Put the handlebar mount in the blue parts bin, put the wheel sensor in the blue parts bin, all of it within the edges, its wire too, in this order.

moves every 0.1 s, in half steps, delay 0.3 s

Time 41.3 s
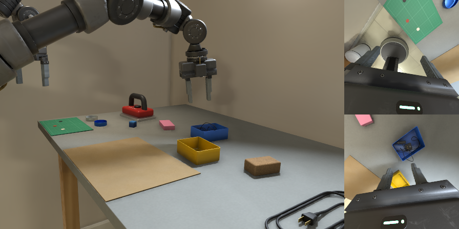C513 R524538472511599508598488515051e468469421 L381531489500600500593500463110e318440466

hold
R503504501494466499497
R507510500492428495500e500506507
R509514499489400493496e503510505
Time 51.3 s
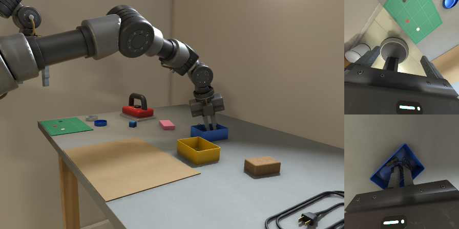C513 R539569485526595519596474497012e474488427 L381531489500600500593500463110e318440466

R495482496
R490462492
R482438486
R474424481498500501500
R465416475494500509500
R456418468489500516526
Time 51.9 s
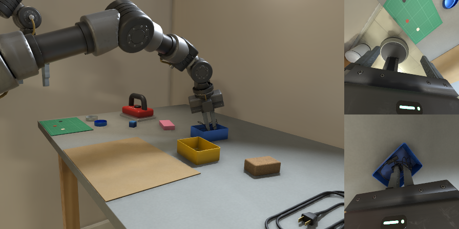C513 R538564484526594519596474497012e474485425 L381531489500600500593500463110e318440466

R449428464486500518500
R449438464486500518538e477464501
R456452468487500517500e485484507
R469466477491500513500e494502513
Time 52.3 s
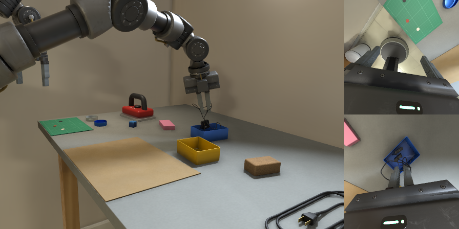C513 R530548478520597515598480498012e471473421 L381531489500600500593500463110e318440466

R484484489e499506513
R493496497497500502500
hold
hold
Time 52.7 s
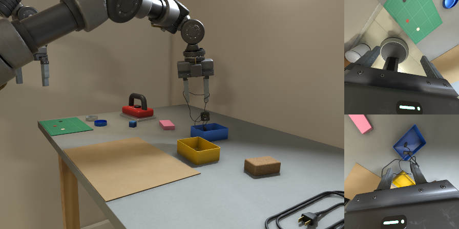C513 R522539473511599509599489500050e468468421 L381531488500600500593500463110e318440466

hold
hold
hold
hold
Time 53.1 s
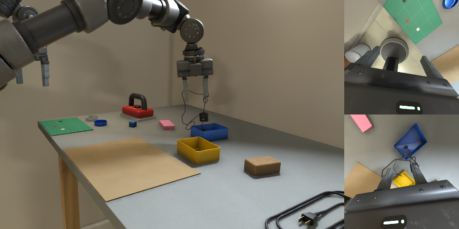C513 R522539473510599508599490500050e467469422 L381531489500600500593500463110e318440466

hold
hold
hold
hold
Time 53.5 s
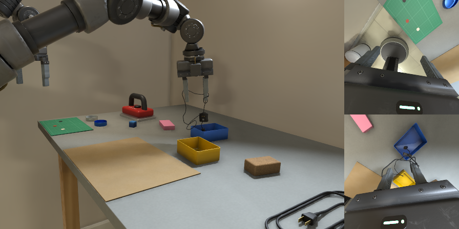C513 R522539473510599507599490500050e467469422 L381531489500600500593500463110e318440466

hold
hold
hold
hold
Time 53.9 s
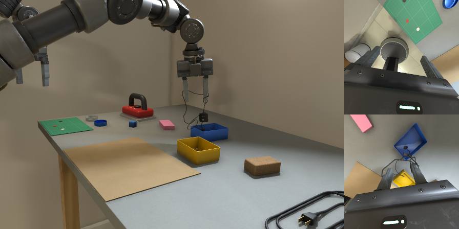C513 R522539473510599507599490500050e467469422 L381531489500600500593500463110e318440466

hold
R512512504502500499500
R524526511504500495500
R534538516506500494500
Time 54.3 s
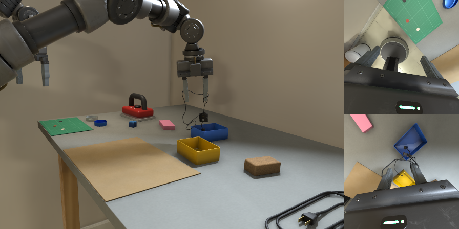C513 R522539473510599507599490500050e467469422 L381531489500600500593500463110e318440466

R538540519505500492500
R537544517505500492500
R534544516506500491500
R530544514507500493500
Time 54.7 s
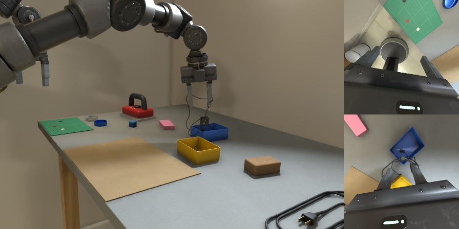C513 R527544475513599510599487499050e469473423 L381531489500600500593500463110e318440466

R526540512507500493490
R520534513
R513526518501500497490
R511524521500500500487
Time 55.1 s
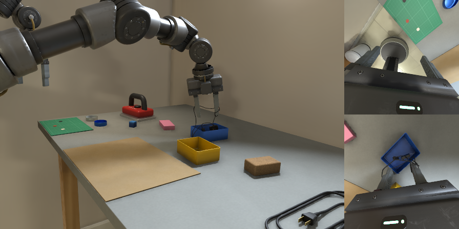C513 R534553478518597514598482499050e472480425 L381531489500600500593500463110e318440466

R511524521500500500476
R512524519e495526522
R510520515e497514511
R505512508
